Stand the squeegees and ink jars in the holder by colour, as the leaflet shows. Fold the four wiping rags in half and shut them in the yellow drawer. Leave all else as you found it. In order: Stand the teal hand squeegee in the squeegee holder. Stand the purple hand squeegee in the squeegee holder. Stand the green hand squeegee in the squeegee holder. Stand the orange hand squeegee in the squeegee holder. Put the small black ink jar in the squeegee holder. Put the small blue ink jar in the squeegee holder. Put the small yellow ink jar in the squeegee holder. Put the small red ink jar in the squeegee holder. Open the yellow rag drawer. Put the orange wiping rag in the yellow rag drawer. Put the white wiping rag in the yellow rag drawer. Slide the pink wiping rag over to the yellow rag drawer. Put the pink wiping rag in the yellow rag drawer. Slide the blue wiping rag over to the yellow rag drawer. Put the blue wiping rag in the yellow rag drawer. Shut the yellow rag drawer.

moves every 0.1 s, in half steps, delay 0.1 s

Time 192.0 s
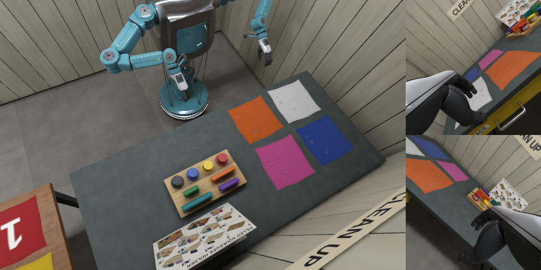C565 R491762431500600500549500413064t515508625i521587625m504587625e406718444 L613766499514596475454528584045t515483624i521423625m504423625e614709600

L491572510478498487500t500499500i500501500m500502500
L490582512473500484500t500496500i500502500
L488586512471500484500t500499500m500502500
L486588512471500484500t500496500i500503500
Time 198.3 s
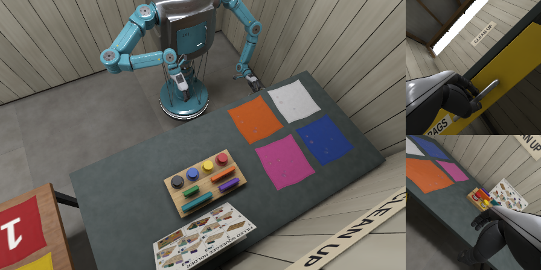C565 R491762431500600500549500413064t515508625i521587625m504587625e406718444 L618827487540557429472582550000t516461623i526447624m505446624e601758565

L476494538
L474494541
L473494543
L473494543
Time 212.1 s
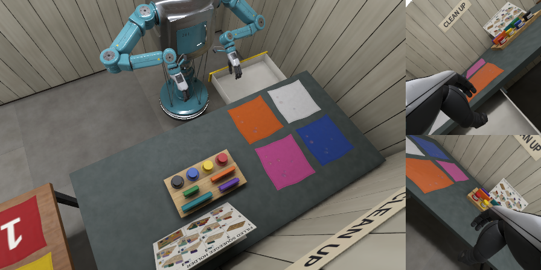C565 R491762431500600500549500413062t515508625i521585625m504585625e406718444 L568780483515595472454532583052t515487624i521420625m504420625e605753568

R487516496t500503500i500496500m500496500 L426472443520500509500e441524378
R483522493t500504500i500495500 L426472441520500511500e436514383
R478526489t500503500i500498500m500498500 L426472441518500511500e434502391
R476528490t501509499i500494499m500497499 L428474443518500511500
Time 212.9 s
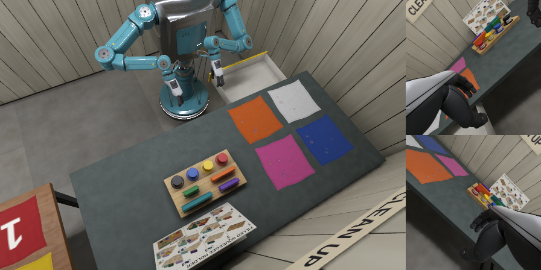C565 R483771428500600500549500413051t515514624i521579625m504580625e398719449 L538770461501600498452502588052t515487624i521420625m504420625e581755522

Rt500499500 L490498491502500502500e496488487
R500500500
L500500500
R500500500
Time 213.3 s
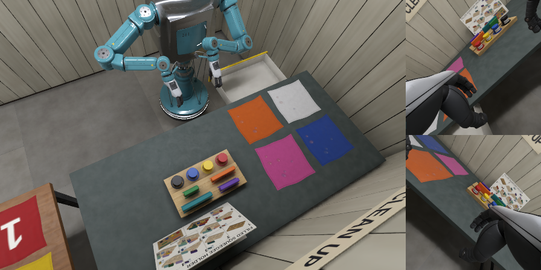C565 R483772427500600500549500413052t515513624i521580625m504580625e397719450 L536770460500600500452500588052t515487624i521420625m504420625e579751518

hold
B500506500
B500517500
B500530500
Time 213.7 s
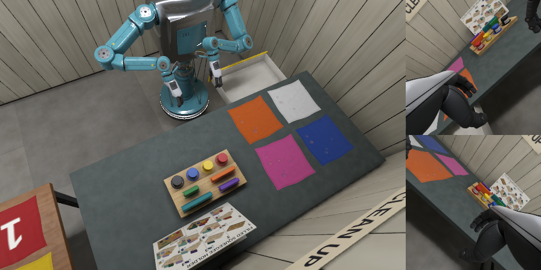C565 R484772428501600500549500413052t515513624i521580625m504580625e398719450 L537770460501600500452500588052t515487624i521420625m504420625e580751519

B500541500
B500550500
B500556500
B500560500
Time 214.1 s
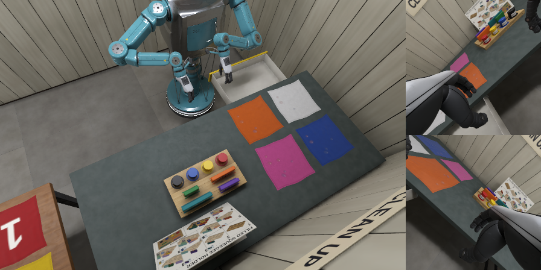C565 R501772437500600500549500413052t515513624i521580625m504580625e412719459 L554770470500600500452500588052t515487624i521420625m504420625e595751527

B499563500
B499563500
B500560500
B500555500
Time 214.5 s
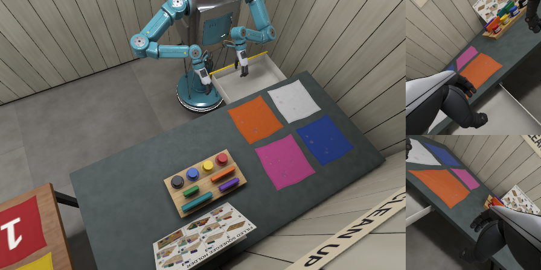C565 R525771451500600500549500413052t515513624i521580625m504580625e436719472 L578770484500600500452500588052t515487624i521420625m504420625e619751541

B500548500
B500539500
B500528500
B500516500
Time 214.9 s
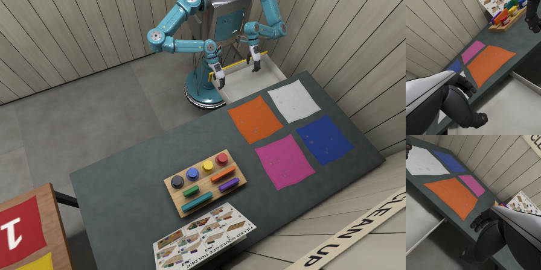C565 R543771461500600500549500413052t515513624i521580625m504580625e456719483 L596770493500600500452500588052t515487624i521420625m504420625e638751551

hold
hold
hold
hold
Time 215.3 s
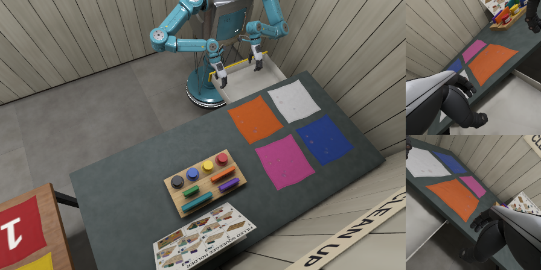C565 R545772462500600500549500413052t515513624i521580625m504580625e459719485 L598770494500600500452500588052t515487624i521420625m504420625e642751553

hold
hold
hold
R505496493 L503498491
R512492484i500501500 L507494481m500499500e508480489
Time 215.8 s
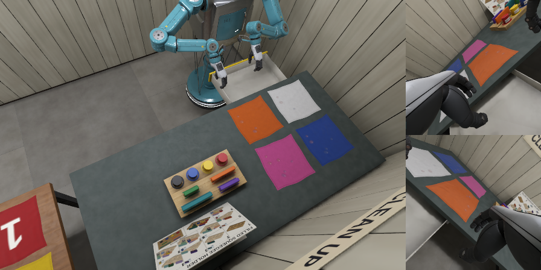C565 R545772462500600500549500413052t515513624i521580625m504580625e459719485 L598770494500600500452500588052t515487624i521420625m504420625e642751553

R521486468 L514486461e519456479
R531480454 L519480444e521438470
R539472441 L525476429e521424466
R546468434t500499500m500501500 L529472418t500501500e511426466
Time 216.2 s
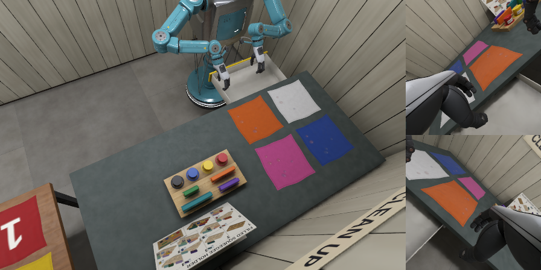C565 R549769456500600500549500413053t515513624i521581625m504580625e463719482 L601767487500600500452500588052t515487624i521420625m504419625e645743549

R549466429 L532470412e495444470
R549466429 L530470412e481458471
R547466429 L530470414e475462472
R547466429 L529470416498500500500e469462471
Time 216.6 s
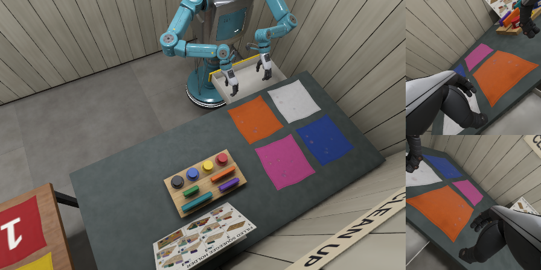C565 R559762441500600500549500413054t515512624i521581625m504581625e475718476 L607761468500600501452499588053t515487624i521420625m504419625e644730542

R542470436 L526474423e467464471
R536476447 L522478434e466468475
R524482464 L515484453498500500500e475474484
R515488477 L508490472e486478490
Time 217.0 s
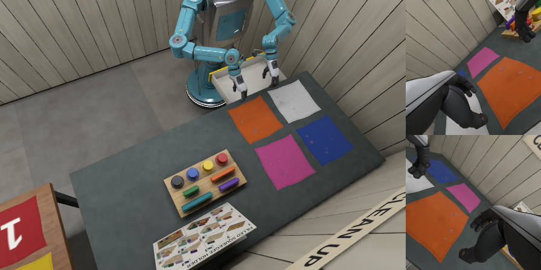C565 R568756427500600500549501413054t515512624i521581625m504581625e487716472 L613755452500600501452499588053t515487624i521420625m504419625e637722536

R505496491 L504496489
hold
R500500500
hold
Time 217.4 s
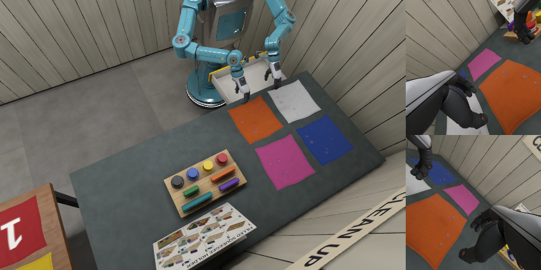C565 R570754424500600500549500413054t515512624i521581625m504581625e490715471 L614754448500600500452500588053t515487624i521420625m504419625e635719535

R500502500 L500502500
R500510500e502518500 L500510498e496518499
R500522500e506544497 L500522498e493540495
R502536498502500500500e507564495 L500536498e497560492
R502548498e507572493 L502548498e499572492
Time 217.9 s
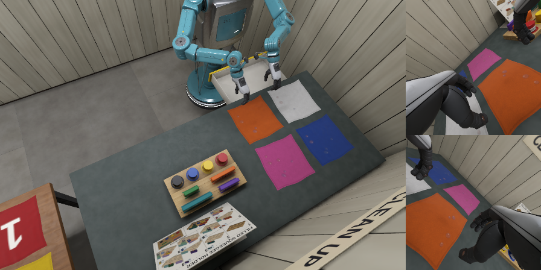C565 R570756424500600500548500413054t515512624i521581625m504581625e491719471 L614756448500600500452500588053t515487624i521420625m504419625e634723534

R500556500e505576495 L502556500e497576492
R500550500e503568495 L500550500e499568494
R500542500e503558493 L498542500500500500500e501560492
R500540500500500502500e505556491 L500540500e500558490
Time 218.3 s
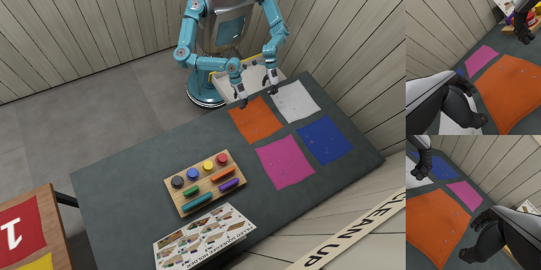C565 R570767424500600500548500413054t515512624i521581625m504581625e491735470 L614767448500600500452500588053t515487624i521420625m504419625e634739533

R500542498e505558491 L500542500e500558490
R500542500e503558491 L500542500e500558490
R500542500e501558492 L500542500e500558490
R500540500e503558491 L500540500e500558490
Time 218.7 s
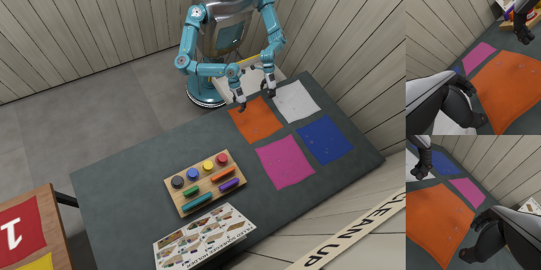C565 R571776424499600501548501413054t515512624i521581625m504581625e492747468 L614776448500600500452500588053t515487624i521420625m504419625e635752531

R500538500e503556491 L500538500e500558490
R500538500e503556491 L500538500e498558490
R498538500e503558491 L500538500e496560490
R500538500e505560491 L500538500e496560488
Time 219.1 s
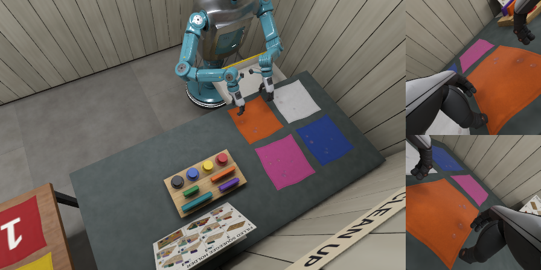C565 R570785424499600501548501412054t515512624i521581625m504581625e493759467 L614785448500600500452500588053t515487624i521420625m504419625e635764529

R500534502e507560491 L500532502e494560487
R500522502e509554490 L498522502e492554487
R500508502498500498500e510536496 Le489534492
R500498500e504516501
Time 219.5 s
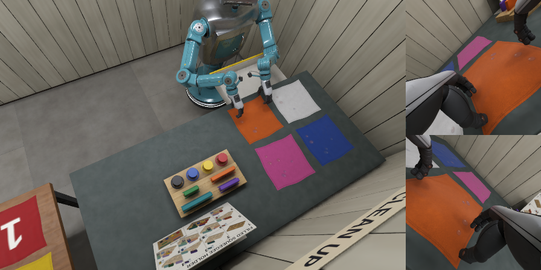C565 R570792424499600501548501412054t515512624i521581625m504581625e494772465 L614792448500600500452500588053t515487624i521420625m504419625e634777527

R498498502500500500500 L500496500
hold
hold
R507504493 L503504493
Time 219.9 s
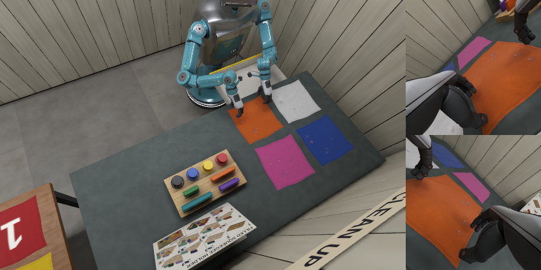C565 R570791424500600500548500412054t515512624i521581625m504581625e495774465 L614791448500600500452500588053t515487624i521420625m504419625e633778526

R514504484 L509506482e508490497
R523510468 L519510465498500498500e515474491
R533514452 L526514449e518460487
R542516445498500498500 L531518442e514450484
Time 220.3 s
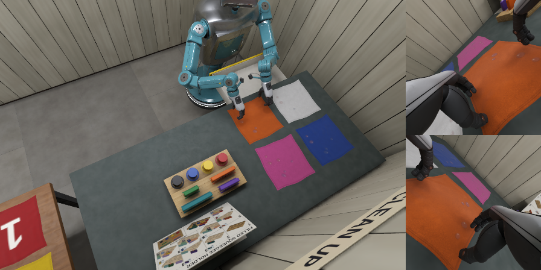C565 R573793421500600500548500412054t515512624i521581625m504581625e498774464 L616793444501600500452500588053t515487624i521420625m504419625e634775525

R542522445 L531520442498500500500e504450485
R531522456 L524522451e498462488
R521524470 L517522467496500501500e497476492
R514524484 L509524480e499488496
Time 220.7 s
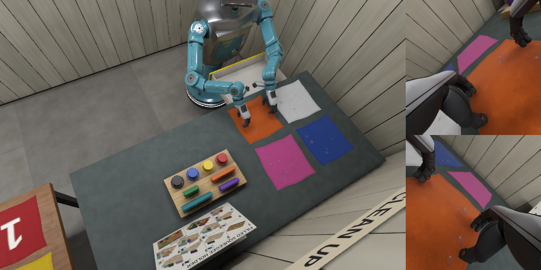C565 R581796410500600500548500412054t515512624i521581625m504581625e508772463 L622797433501600499452501588053t515488624i521420625m504419625e635765522

R505520493498500498500 L505518491e502494500
R502514498 L502514498e504498499
R499508496 L502508498e504498499
Le502498500
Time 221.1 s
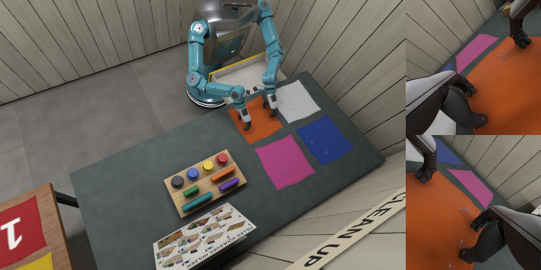C565 R583801407501600499548499413054t515512624i521581625m504581625e509773463 L624801430501600498452502588053t515488624i521420625m504419625e635763522

R500502500 L500502500
hold
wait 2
R500504500 L500504500
R500506500 L500506500
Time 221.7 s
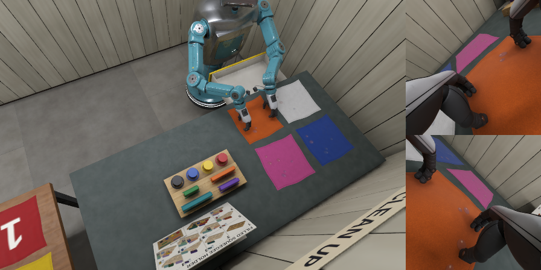C565 R583801407501600499548498413054t515512624i521581625m504581625e509774464 L624801430501600498452502588053t515487624i521420625m504419625e635763522

R500508500 L500508500
hold
R500510500 L500510500t500500501
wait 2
Rt500502500i500498500m500498500 Lt500499500i500501500m500502500
Rt501506500i500496500 L500510500t500495500i500503500
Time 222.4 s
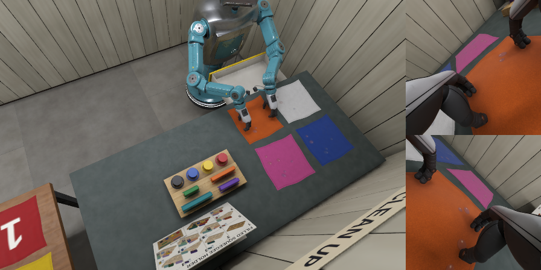C565 R583801407501600499548498412054t515512624i521581625m504581625e510774464 L624801430500600498452502588053t515487624i521420625m504419625e635763521

Rt501512499i500493499m500496499 L500508500t501490499i500507500m500503500
R500508498t501517498i500491499m500494499 Lt501486498i500509499m500504499
R500508498t502519498i500491499m500494499 Lt501485498i500509499m500505499
Rt502521496i500490498m500493499 L504508497t501484498i500508499m500505499
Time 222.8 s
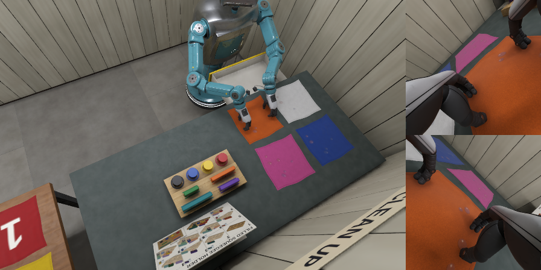C565 R583801408501600499548499413045t515516624i521574625m504578625e510774464 L623801430500600498452502588044t515483624i521426625m504422625e635763522

Rt500495501i500506501m500501501 L504508497t501490499i500503500m500504500
R502502498500500500500t500489501 L502502498500500500500t501495499
Rt499483502m500504501 Lt501495499i500500501m500502500
Rt499486501 L500502498t500496500i500501500m500502500
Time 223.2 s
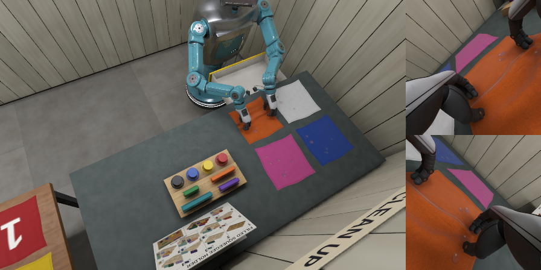C565 R583801407501600499548499413035t516524623i521574625m504575625e510774464 L623801430500600499452501588029t515474623i521432624m504427624e635763522

Rt500489501m500503501 Li500502500m500502500
Rm500501501 Lt500497500i500502500m500503500
Li500502500
Rt500496500m500499500 Lt500507501i500495501m500499501
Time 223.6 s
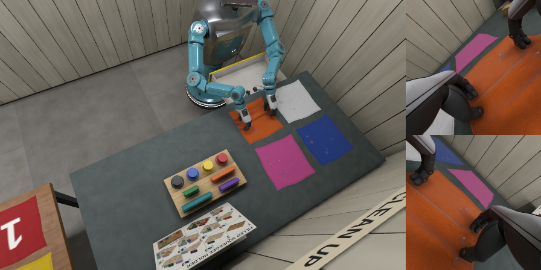C565 R583801407501600499548499413049t515514625i521577625m504577626e510774464 L623801430500600498452502588025t515471623i521434624m504430624e635763522

Rt500498500 Lt500514501i500489501m500492501
Rt500499500 Lt500517501
Rt500501500 Lt500516501i500492500
Rm500500499 Lt500513501
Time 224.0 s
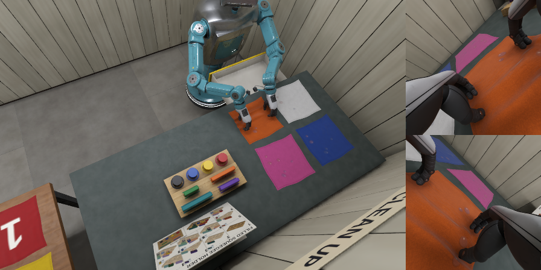C565 R583801407501600499549499413050t515512625i521577625m504577626e510774464 L623801430500600498452502588038t515479624i521426625m504425625e635763522

Rt500502500 Li500499500
R498504500t500503500 Lt499507500
Rt500503500 Li500501500
Rt500504500 Lt499504500
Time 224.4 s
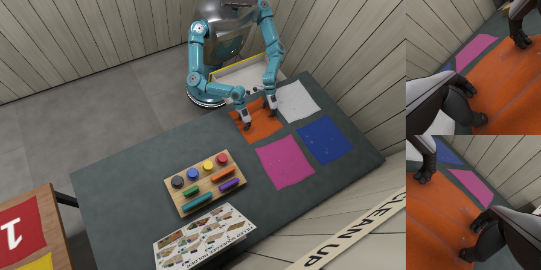C565 R583801407501600499549499413049t515513625i521577625m504577625e510774464 L623801430500600498452502588049t515487625i521422625m504423625e635763521

Rm500500501 Lt499502500
Rt500504500 L500506500t500501500
R500506498t500505500 Lt499500500
L500508500t500499500
Rt500506500 Lt500498500
R500508498t500506499
Rt500503500i500496500m500496500 Lt500497500
Rt500502500i500495500m500494500
Rt500501500i500495500 L502508500t500496500
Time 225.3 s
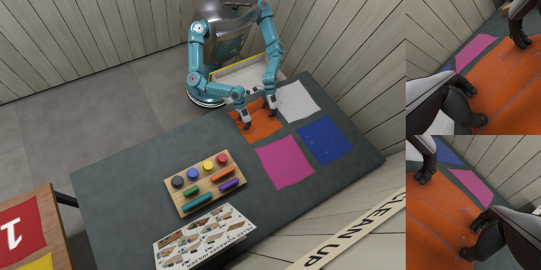C565 R583801408501600499549499413047t515515625i521576625m504577626e510774464 L623801430500600498452501588049t515487624i521423625m504423625e635763521

Rt500501500i500495500m500494500 Lt500495500
Ri500495500m500494500
Ri500495500m500494500 Lt500494500
Ri500495500m500493499 Lm500501500
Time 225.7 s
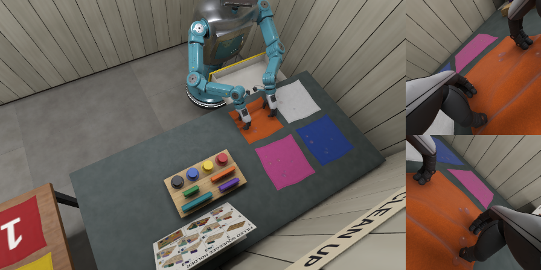C565 R583801407501600499549499413042t515514625i521570625m504572626e510774464 L623801430500600499452501588048t515486624i521423625m504423625e635763521

Ri500495500m500499499 Lt501493500
Ri500495500
Ri500495500 Lt501492500
Ri500495500
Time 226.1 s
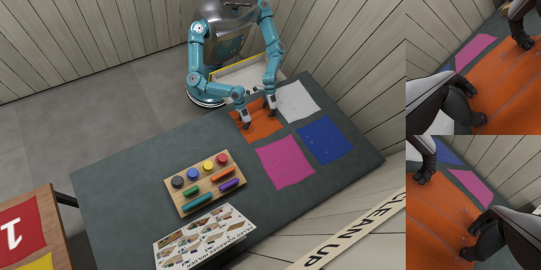C565 R583801408501600499549499413037t515515625i521564625m504569625e510774464 L623801430500600499452501588047t515486625i521423625m504423625e635763521

Ri500494500 Lt501492500
Ri500494500 L504506497t501492500
Ri500494500
Ri500493499 Lt501492499
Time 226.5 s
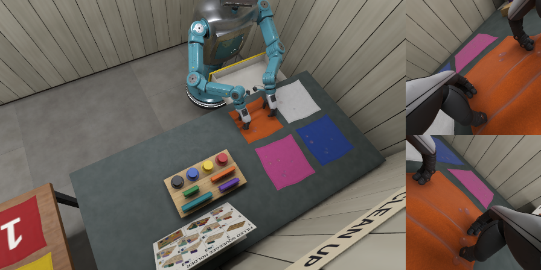C565 R583801408501600499548499413035t515515625i521559626m504570625e510774464 L623801431500600499452501588046t515485625i521423625m504424625e635763521

Ri500492499 Lt501491499
Rt500512498i500492497m500497499 L502508498
Rt501525495i499485493m500493498
Rt503536490i498480489m500489496
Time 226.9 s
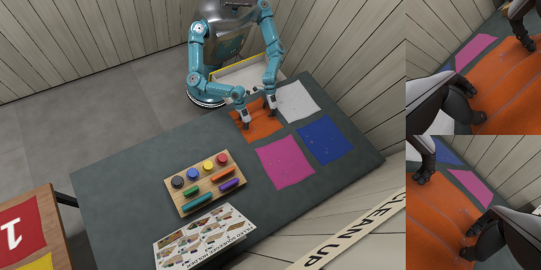C565 R583801407501600499548499413032t515515625i521553626m504570625e510774464 L623801431500600499452501588044t515483625i521423625m504424625e635763521

Rt503532490i498484492m500490497 Lt501494499
Rt503524492i498487494m500492498 L504506497
R500506498t503524491i498485493m500495499
Rt503526490i497484492m500495499
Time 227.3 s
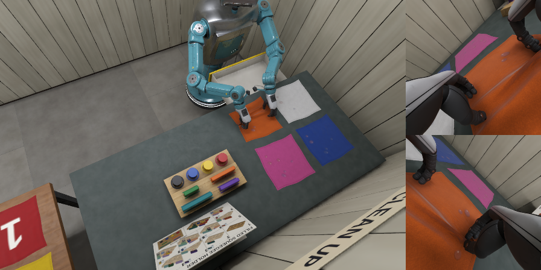C565 R583802408501600499549499413005t515531623i521544622m504558622e509774464 L623801431500600499452501588043t515481624i521423625m504424625e635763521

R500508498t503527489i497483491m500495499 L502508498t501497499
Rt503528489i497482491m500495500
Lm500499500
Rt506524491m500496500 Lt501498500
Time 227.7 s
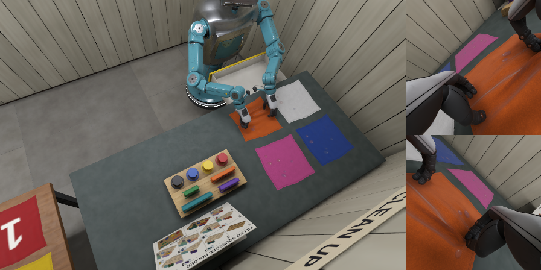C565 R583802408501600499548499413000t512537621i521544624m504553621e509774464 L623801430500600499452501588042t515481624i521423625m504424625e635763522

Rt507522491m501495499
Rt507519492 Lt501499500
Rm501493497
Rt507517492m500493497 Lt501500500
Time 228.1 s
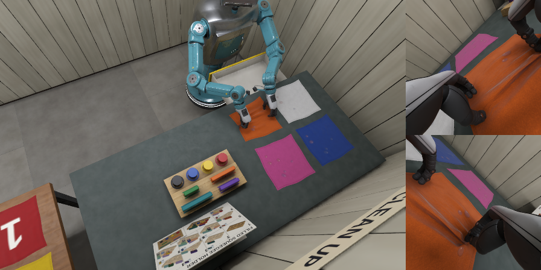C565 R583802407501600499548498413000t511545619i520540621m505553623e510774464 L623801430500600498452501588042t515481624i521423625m504424625e635763522

hold
Lt500501501
hold
Lm500498501
Lt500502500m500499500
hold
Lt500502501
Lt500503501
hold
Lm500501500
Lt500504500
hold
L500506500
hold
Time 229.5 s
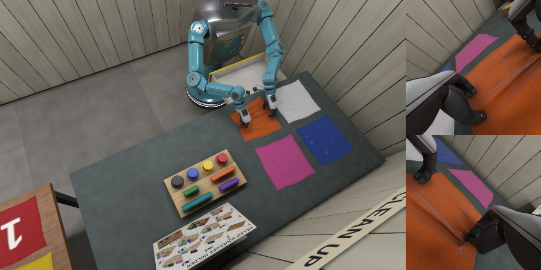C565 R583802407501600499549498413000t511545619i520539621m504553623e510774464 L623801430500600498452502588044t515482624i521423625m504423625e635763521

L500508500t499505500
hold
hold
hold
Lt499505501
hold
hold
Lt499506500
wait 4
Lt499506501
Lt499507501
L500510500
hold
L500510502
hold
hold
L500508502
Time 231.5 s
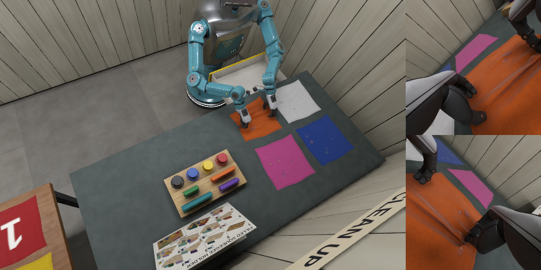C565 R583802407501600499549498413000t511545619i520539621m504553623e510774464 L623801430500600498452502588044t515483625i521423625m504423625e635763521

hold
Lt499508500
hold
Lt498508500
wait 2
R500500500
hold
R500496500
R498488500 L500510502
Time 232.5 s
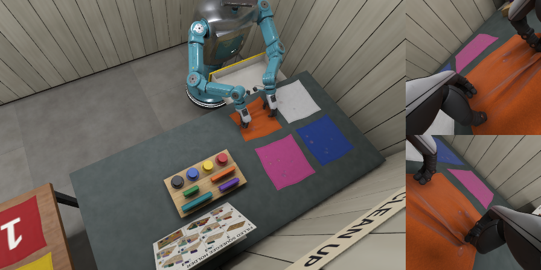C565 R583801407501600499548499413000t511546619i520539621m504553623e510774464 L623801430500600498452502588045t515484624i521423625m504423625e635763521

R500482500
R502480500 Lt498506500
R502482500
R502482500
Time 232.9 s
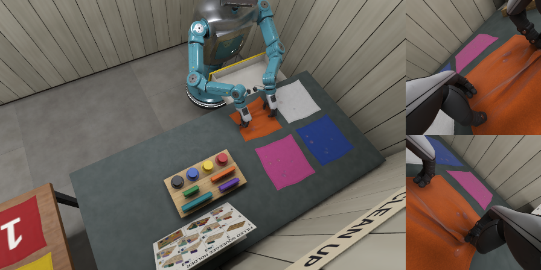C565 R583798408501600499548499413000t511546619i520539621m504553623e510773463 L623801430500600498452502588045t515484624i521423625m504423625e635763521

R502486500
R502492500
R500496500
hold
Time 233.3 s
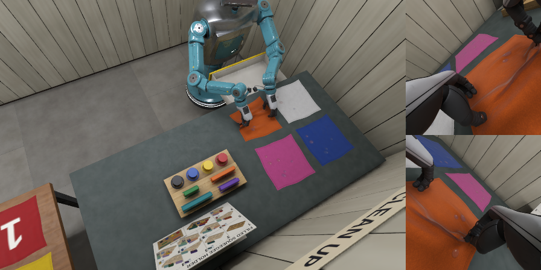C565 R583795408501600499548499413000t511546619i520539621m504553623e511771463 L623801430500600498452502588045t515484624i521423625m504423625e635763521

hold
hold
hold
Lt498505500
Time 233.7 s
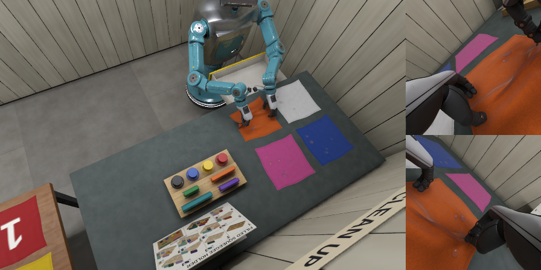C565 R583795408501600499548499413000t511546619i520539621m504553623e511771463 L623801430500600498452502588045t515484624i521423625m504423625e635763521

hold
Lt498509500i500496500m500496500
Lt499510500
Lt499511500i500497500
hold
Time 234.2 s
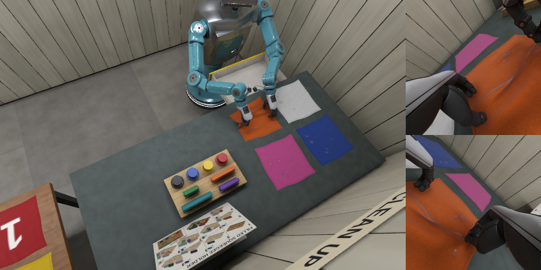C565 R583795408501600499548499413000t511546619i520539621m504553623e511771463 L623801430500600498452502588049t515484624i521420625m504420625e635763521

L500508502t499511500
hold
Lt500498500i500505500m500505500
Lt500495500
Li500505500
Lt500495500i500505500m500505500
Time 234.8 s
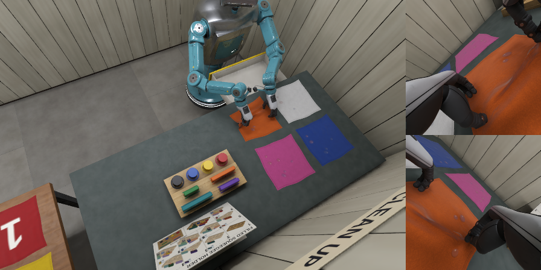C565 R583795408501600499548499413000t511546619i520539621m504553623e511771463 L623801430500600498452501588048t515486624i521423625m504423625e635763521

L502506500i500505500m500505500
Li500505500
Lt500495500i500505500m500505500
L502508500i500505500m500505500
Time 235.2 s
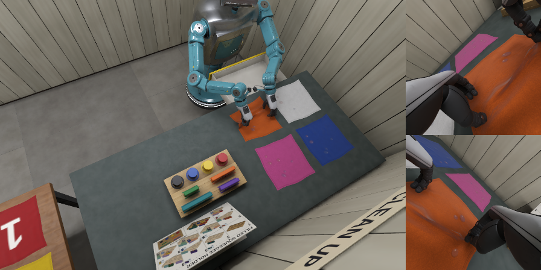C565 R583795408501600499548499413000t511546619i520539621m504553623e511771463 L623801430500600499452501588042t515485624i521429625m504428625e635763521

Li500505500
Lt501494500i500505500m500505500
Li500505500m500505500
Lt501498500i500506500m500505500
